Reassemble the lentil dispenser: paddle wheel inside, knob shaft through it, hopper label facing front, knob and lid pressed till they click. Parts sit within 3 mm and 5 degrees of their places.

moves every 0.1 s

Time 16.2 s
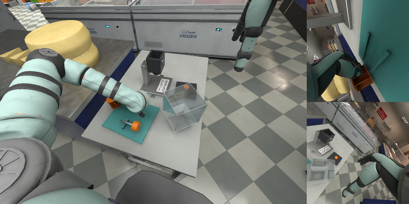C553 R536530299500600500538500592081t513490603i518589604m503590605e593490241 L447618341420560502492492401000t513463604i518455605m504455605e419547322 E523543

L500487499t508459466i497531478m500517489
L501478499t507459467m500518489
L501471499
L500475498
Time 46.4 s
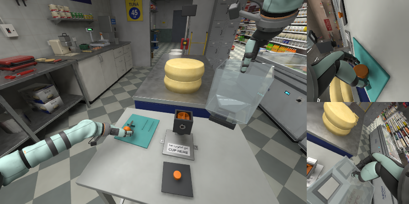C534 R568530336490599487559517579000t514534604i518543604m503543604e599503262 L461625361523564574404500530050t513492605i518429606m503431605e390582277 E503523

Lt500496500i500504500m500505500
L500498499t500496500i500504500m500505500
Lt500496500i500504500m500505500
Lt500501500i500505500m501500500
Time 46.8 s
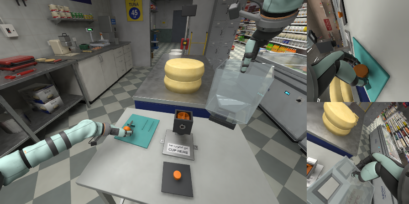C534 R568530336490599487559517579000t514534604i518543604m503543604e599503262 L461625361523564574404500529043t513490605i518433606m503435606e390582277 E503523

Li500505500m500499500
Li500506500
Lt500495499i500503499m500502499
Rt506542467 Lt501484498i500508498m500506499
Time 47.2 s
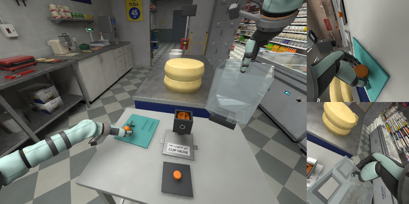C534 R568530336490599487559517579000t514534604i518543604m503543604e599503262 L461625361523564574404500529042t513490604i518436605m503435605e390582277 E503523

Lt502475495i500512497m500509498
L500497499t502474495i499515497
L500493499t502474494i499517496m500509498
L500487499m500510498
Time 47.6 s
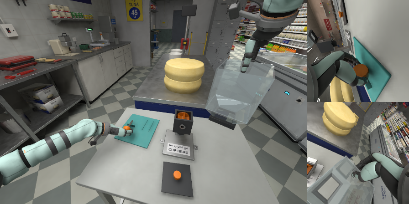C534 R568530336490599487559517579000t513534604i518543604m503543604e599503262 L461624361523564574404500529039t513488604i517437605m503436605e390581277 E503523

L500479499
L501474498t501475494e497484504
L501478498e498486504
L500485498e499492503
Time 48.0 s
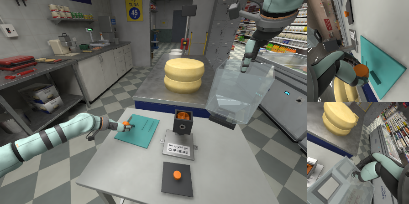C534 R568530336490599487559517579000t513534604i518543604m503543604e599503262 L461615361522564574404500529039t513488604i517437605m503436605e388575278 E503523

L500491499
hold
hold
hold
L504493494501500501500
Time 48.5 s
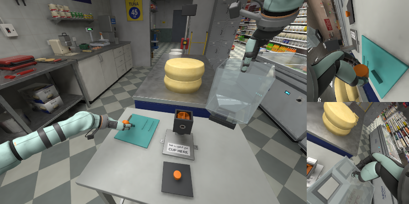C534 R568530336490599487559517579000t513534604i518543604m503543604e599503262 L461614361522564574404500529039t513488604i517437605m503436605e388574278 E503523

L509488489501500502500
L518482480501500504500
R500498498 L528478471502499506500
L535478463502499506500
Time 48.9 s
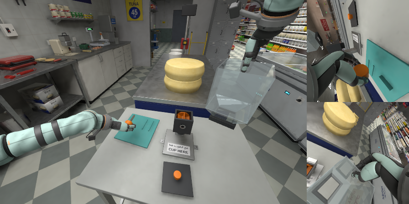C534 R568530336490599487559517579000t513534604i518543604m503543604e599503262 L468607353518563575404493529039t513488604i517437605m503436605e386564279 E503523

L540481458501500506500
L542484456501500507500
L543485456502499506500e519508517
L543485457502499505500
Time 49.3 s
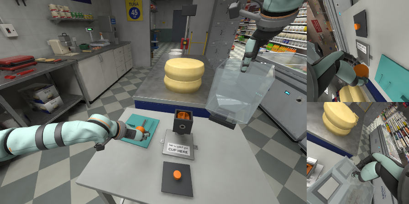C534 R568530336490599487559517579000t513534604i518543604m503543604e598503262 L486600335511562577405483528039t513488604i517437605m503436605e391561285 E503523

L543486457502499505500t500475494m501510497
R500497498500500501500 L544486457502499506500
L545486459501499506500
L546487464501499507500
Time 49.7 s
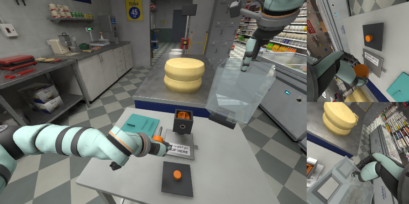C534 R568529336490599487559517579000t513534604i518543604m503543604e599503262 L505594317505561579407474526039t513488604i517437605m504436605e410561296 E503523

L545487471502499507500
L539489482502499506500
L530492493501500504500
L517494501501500502500
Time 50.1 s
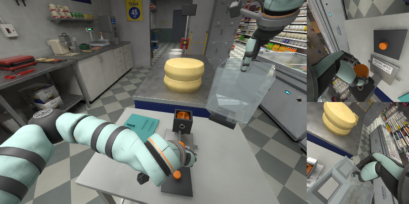C534 R568530336489599487559517579000t513534604i518543604m503543604e598503262 L522591309498559581409465524039t512488604i517437605m504436605e434555303 E503523

L506496506
L501498506500500500500
L499498503
L499498501
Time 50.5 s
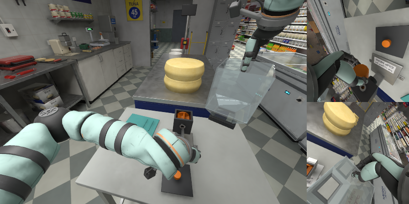C534 R568529336490599487559517579000t513534604i518543604m503543604e599503262 L524590311497558581410464523039t512488604i517437605m504436605e436554303 E503523

hold
hold
hold
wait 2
L498499498
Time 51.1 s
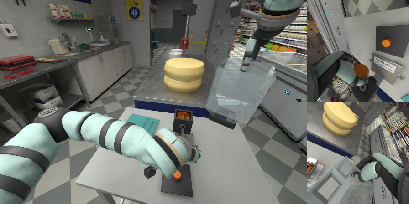C534 R568529336489599487559517579000t513534604i518543604m503543604e598503262 L524590312498558581410464523039t512488604i517437605m504436605e436554303 E503523

L497499498
hold
hold
hold
L499498501500499499500
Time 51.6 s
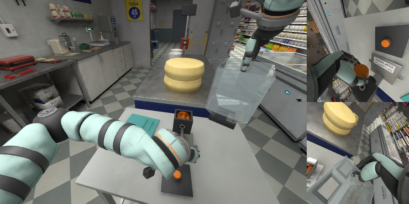C534 R568529336489599487559517579000t513534604i518543604m503543604e598503262 L524590312498558581410464523039t512488604i517437605m504436605e435554303 E503523

L500498504499498499500
L501498507
L501498508500500499500
L501498510
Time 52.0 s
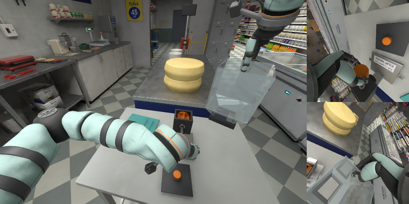C534 R568530336489599487559517579000t513534604i518543604m503543604e598503262 L524590315497559580409465522039t512488604i517437605m504436605e435555303 E503523

L502498512
L502498511
L501498508
L500498504
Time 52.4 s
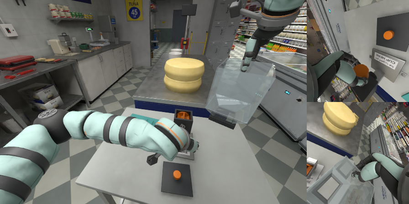C534 R568530336489599487559517579000t513534604i518543604m503543604e598503262 L526590320497559580409465522039t512488604i517437605m504436605e435556303 E503523

hold
hold
hold
hold
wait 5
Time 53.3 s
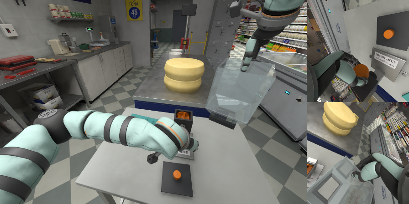C534 R568530336489599487559517579000t513534604i518543604m503543604e598503262 L526590320497559581409465522039t512488604i517437605m504436605e435556303 E503523

L500499503t503475494m500511496
L501499507501499500500t504462487i500525492m500515494
L502498512t506451477i499533487m500520492
L503498516501500500500t506451476
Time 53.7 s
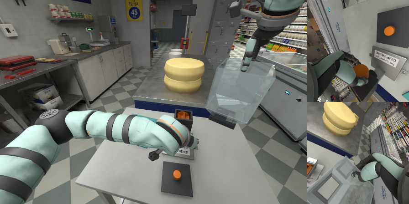C534 R568529336489599487559517579000t513534604i518543604m503543604e598503262 L527590324496559581409465521038t513488604i519438605m503437605e436556303 E503523

L504498517501500500500t506449474i497533486m501521492
L503499515
L502498511501500499500
L501498508
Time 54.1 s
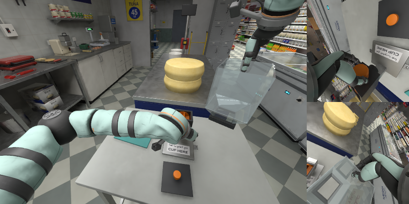C534 R568529336490599487559517579000t513534604i518543604m503543604e598503262 L528590330497558581409465521037t513487605i520438605m504437605e437557303 E503523

L501499508501500500500
L501499511
L501499512
L501500513t504450474i496534485m500519494
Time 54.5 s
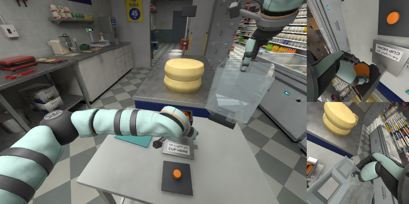C534 R568529336490599487559516579000t513534604i518543604m503543604e599503264 L529590333497558582409465521037t516487605i521439605m504438604e438557305 E503523

hold
hold
hold
L499500505
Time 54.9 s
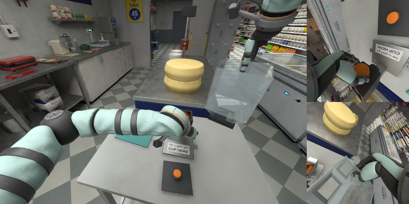C534 R568529337490599487559516579000t513534604i518543604m503543604e599503264 L530590333497558582409464522037t517488604i520438605m504438604e439557305 E503523

L498500499
L497500497
L497499495
L498499495
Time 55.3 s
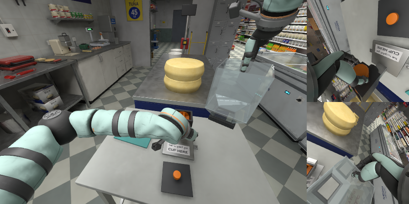C534 R568530336489599487559517579000t513534604i518543604m503543604e598503262 L528590330497557582409465521037t514487604i518438605m503437605e437557303 E503523

L498498495
hold
hold
L499498498t505458484i499527491m501515496
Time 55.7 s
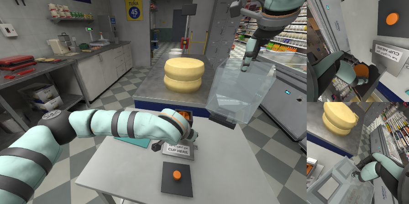C534 R568530335489599487559517579000t513534604i518543604m503543604e598502261 L528590330497557582409465521037t514487604i518438605m503437605e437557303 E503523

L499498499t501485498i499510498m500505499
L499499499t500501500i499499500m500499500
Lt499501500i498499500m500499500
Lt500501500i500498500m500498500
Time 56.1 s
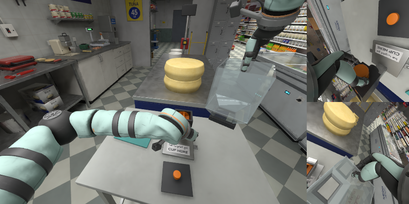C534 R568529336489599487559517579000t513534604i518543604m503543604e598503262 L528590330497557582409465521042t514490605i518436605m503436605e437557303 E503523

Lt500501499i500498500m500498500
Lt500504499i500495500m500494500
L499498499t500509499i500490500m500489500
Lt499508500i500489500m500489500
